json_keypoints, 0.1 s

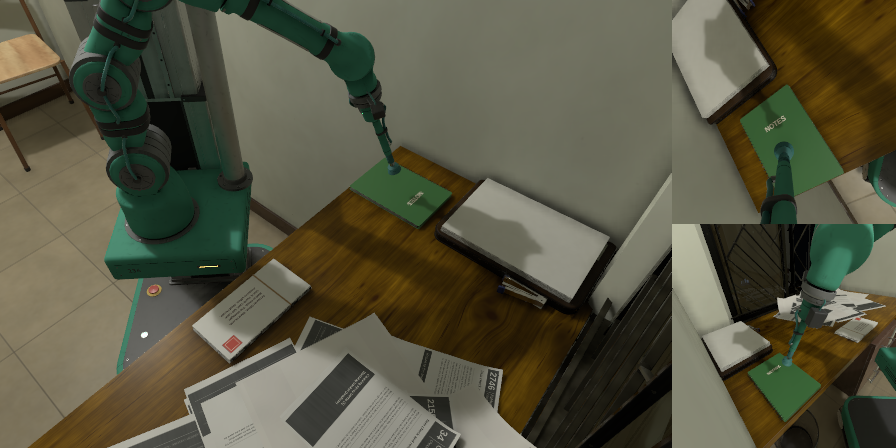R 21 556 81, 3 35 -94, 36 -88 -32, 40. Camera 873 355 833, -67 5 -74, 7 100 0
{"arm": {"points": [16.7, 514.2, 193.6, 9.9, 582.7, 90.8, 31.6, 530.1, 71.8]}}

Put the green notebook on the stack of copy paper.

{"arm": {"points": [6.4, 515.1, 177.7, 0.8, 574.6, 69.4, 22.3, 520.5, 55.1]}}
